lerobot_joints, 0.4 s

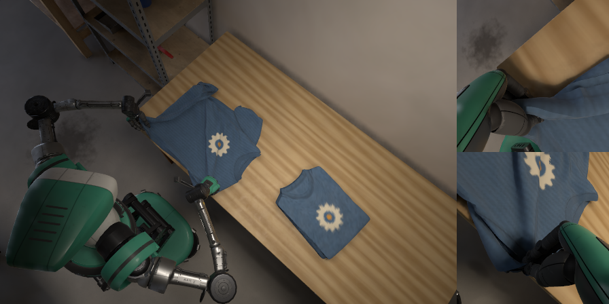R joints 80 66 -76 132 61 -79 56, 419 -167 847, -23 -5 -97, 95 18 -24, 0, tips 14 43 124, 22 51 126, 5 52 127, -13 47 121, -27 49 109. L joints 99 72 -95 116 82 -89 135, 453 274 840, 1 -50 -86, 0 -86 50, 0, tips 17 -41 124, 22 -53 127, 4 -47 125, -12 -47 122, -28 -49 109. Torso joints 190. Base. Camera 329 -389 2077, 23 21 -95, 68 -73 0
{"right_j1.pos": 79.9, "right_j2.pos": 65.9, "right_j3.pos": -76.0, "right_j4.pos": 132.1, "right_j5.pos": 60.8, "right_j6.pos": -78.6, "right_j7.pos": 56.0, "right_grip.pos": 0, "right_thumb_x.pos": 14.2, "right_thumb_y.pos": 42.9, "right_thumb_z.pos": 124.0, "right_index_x.pos": 22.2, "right_index_y.pos": 51.5, "right_index_z.pos": 126.1, "right_middle_x.pos": 4.5, "right_middle_y.pos": 51.5, "right_middle_z.pos": 126.6, "right_ring_x.pos": -12.6, "right_ring_y.pos": 47.3, "right_ring_z.pos": 121.1, "right_little_x.pos": -27.2, "right_little_y.pos": 49.2, "right_little_z.pos": 109.3, "left_j1.pos": 99.4, "left_j2.pos": 71.7, "left_j3.pos": -95.2, "left_j4.pos": 116.1, "left_j5.pos": 81.6, "left_j6.pos": -88.8, "left_j7.pos": 135.2, "left_grip.pos": 0, "left_thumb_x.pos": 17.5, "left_thumb_y.pos": -40.7, "left_thumb_z.pos": 124.4, "left_index_x.pos": 22.3, "left_index_y.pos": -53.1, "left_index_z.pos": 126.5, "left_middle_x.pos": 4.4, "left_middle_y.pos": -47.0, "left_middle_z.pos": 124.7, "left_ring_x.pos": -12.5, "left_ring_y.pos": -47.3, "left_ring_z.pos": 121.8, "left_little_x.pos": -28.0, "left_little_y.pos": -49.0, "left_little_z.pos": 108.7, "t1.pos": 190.1, "forward.pos": 0.0, "left.pos": 0.0, "turn_left.pos": 0.0}

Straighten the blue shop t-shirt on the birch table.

{"right_j1.pos": 79.2, "right_j2.pos": 66.3, "right_j3.pos": -76.3, "right_j4.pos": 133.0, "right_j5.pos": 61.5, "right_j6.pos": -79.2, "right_j7.pos": 56.3, "right_grip.pos": 0, "right_thumb_x.pos": 21.7, "right_thumb_y.pos": 86.3, "right_thumb_z.pos": 94.9, "right_index_x.pos": 17.6, "right_index_y.pos": 23.3, "right_index_z.pos": 111.0, "right_middle_x.pos": 5.1, "right_middle_y.pos": 35.0, "right_middle_z.pos": 117.2, "right_ring_x.pos": -12.6, "right_ring_y.pos": 47.3, "right_ring_z.pos": 121.1, "right_little_x.pos": -27.5, "right_little_y.pos": 49.4, "right_little_z.pos": 109.3, "left_j1.pos": 98.3, "left_j2.pos": 74.0, "left_j3.pos": -95.2, "left_j4.pos": 117.5, "left_j5.pos": 82.3, "left_j6.pos": -86.7, "left_j7.pos": 135.1, "left_grip.pos": 0, "left_thumb_x.pos": 22.3, "left_thumb_y.pos": -85.6, "left_thumb_z.pos": 95.7, "left_index_x.pos": 17.8, "left_index_y.pos": -23.0, "left_index_z.pos": 110.8, "left_middle_x.pos": 5.5, "left_middle_y.pos": -35.9, "left_middle_z.pos": 118.1, "left_ring_x.pos": -12.5, "left_ring_y.pos": -47.2, "left_ring_z.pos": 121.8, "left_little_x.pos": -28.0, "left_little_y.pos": -49.0, "left_little_z.pos": 108.7, "t1.pos": 190.1, "forward.pos": -0.1, "left.pos": 0.0, "turn_left.pos": 0.0}
